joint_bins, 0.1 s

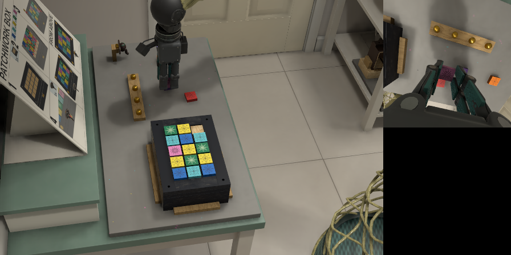R joints 130 18 39 90 -46 -62 24, 811 -83 901, 0 0 -100, 32 -95 0, 30. Torso joints 486. Camera 612 1012 1916, 8 -67 -74, -99 -15 3

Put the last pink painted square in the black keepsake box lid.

131 124 130 132 130 129 134 59 129
